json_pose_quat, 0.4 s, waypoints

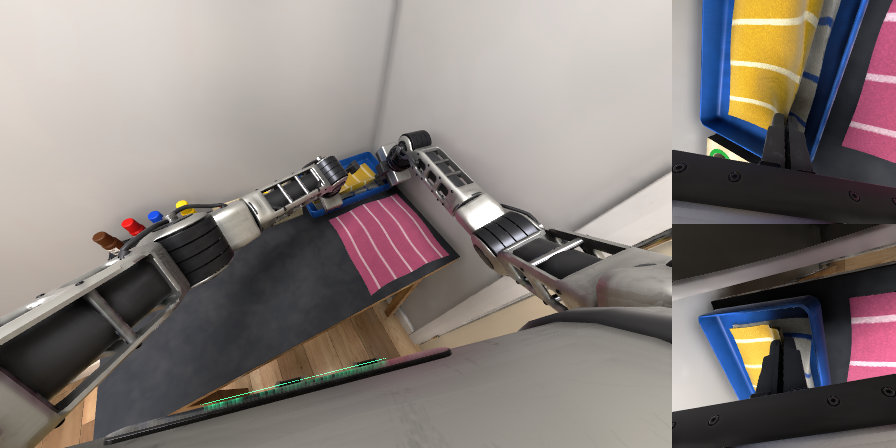R 614 -266 801, 46 11 -88, -85 -22 -47, 2. L 564 -71 800, 48 3 -88, -85 -22 -47, 2. Base. Head -12 55. Camera 111 -15 1313, 56 -12 -82, -21 -98 0
{"right": {"position": [0.614, -0.266, 0.801], "rotation": [0.192, -0.765, 0.596, -0.151], "gripper": 0.002}, "left": {"position": [0.564, -0.071, 0.800], "rotation": [0.165, -0.758, 0.604, -0.184], "gripper": 0.002}, "base": [0.000, 0.000, 0.000], "head": [-0.208, 0.960]}

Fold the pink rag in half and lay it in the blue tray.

{"right": {"position": [0.614, -0.266, 0.802], "gripper": 0.014}, "left": {"position": [0.564, -0.071, 0.801], "gripper": 0.014}, "head": [-0.209, 0.960]}
